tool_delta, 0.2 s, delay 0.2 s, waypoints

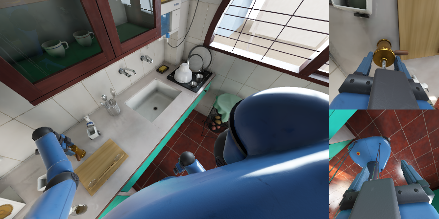R 115 851 154, 0 100 0, 88 0 48, 94. L -612 773 254, 0 100 -1, 51 -1 -86, 63. Base. Camera 1703, 0 80 60, 100 0 0

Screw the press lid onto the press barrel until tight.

R500499500500501500500 L499502502501500608489 B500500500
